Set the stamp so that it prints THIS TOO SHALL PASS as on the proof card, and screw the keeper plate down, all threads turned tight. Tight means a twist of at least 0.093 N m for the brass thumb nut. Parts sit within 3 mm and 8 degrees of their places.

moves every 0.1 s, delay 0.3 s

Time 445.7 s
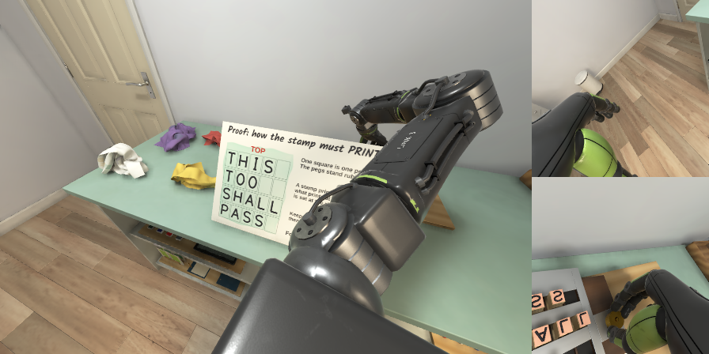C540 R602602406498600501597502524016t514531624i524562625m505561625r490540559l479540553e579525326 L357560235500600500586500449096t515512623i521394624m504394625r487393622l472396602e393552158 E440540

Rt501513496i499494498m500493497l500501499
R499498499
R499498499500498500500t500506499i499497500m500497499
R500497499500497500500t500499500i500501500m500501500l500499501
R500497499500491500500t500497500i500502500m500503500
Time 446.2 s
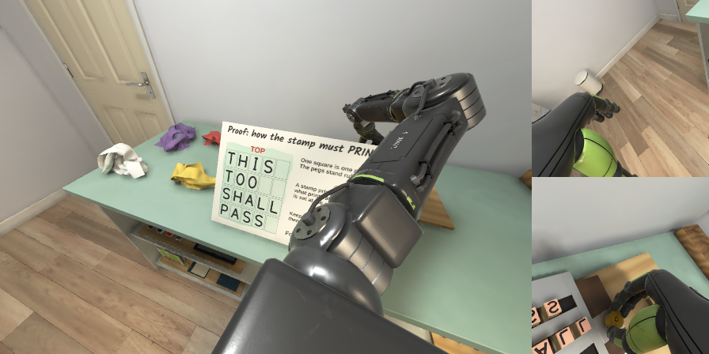C540 R602602406498600501599502514016t514531624i524562625m506562626r490541557l478541551e577527330 L357560234500600500586500449096t515512623i521394624m504394625r487393622l472396602e393552158 E440540

R499496499500482500500t500496500i500504500m500504500
R499496499500473500500t500493500i500507500m500508500r500499502l500500502
R500497500500465500500t500495500r500499504l501500503
R500498500500460500500m500504500l501499503
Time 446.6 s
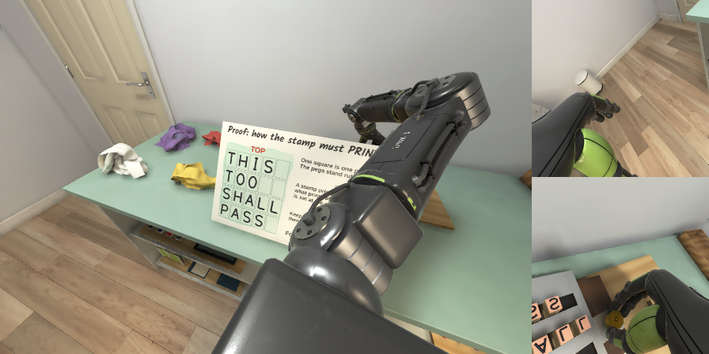C540 R602601406498600501597502525021t514528625i524564626m506564626r490542557l478540552e579525326 L357560234500600500586500449096t515512623i521394624m504394625r487393622l472396602e393552158 E440540

R499499499500459501500r500499506l501498503
R499499499500460501500t501500500m500499500l501498503
R500499499501462500500r500500504
R500499499501463500500l500500502
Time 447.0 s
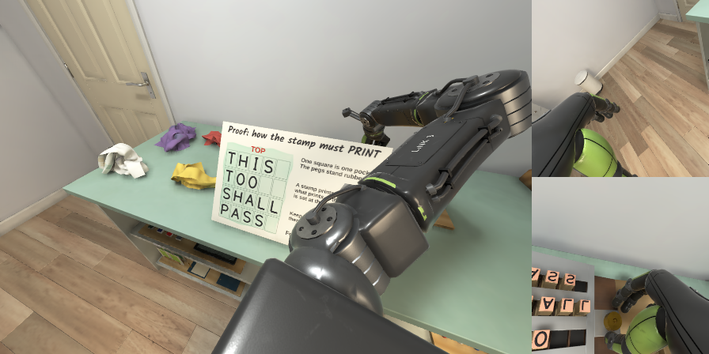C540 R603601407498600500575501566033t514523625i524570626m506571626r490541560l479540555e585525318 L357560235500600500586500449096t515512623i521394624m504394625r487393622l472396602e393552158 E440540

R500499499500464500500
R499499500500464499500r500500501
R498500500500464499500l500501501
R498501499500466500500
